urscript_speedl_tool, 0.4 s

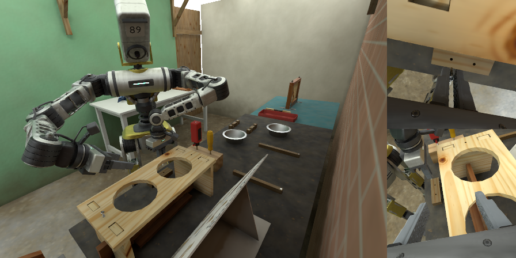R -241 318 487, 53 57 63, 76 1 -65, 72. L -166 463 712, 0 100 0, -63 0 -78, 8. Base. Camera 561, -2 40 91, 100 4 0

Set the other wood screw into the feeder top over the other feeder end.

speedl(in_tool([0.000, 0.000, 0.000, 0.00, 0.00, 0.00]), a=5) # right
rq_move(89) # right
speedl(in_tool([0.064, -0.015, -0.230, -0.02, 0.00, -0.22]), a=5) # left
rq_move(255) # left
set_base([0.000, 0.000, 0.000])
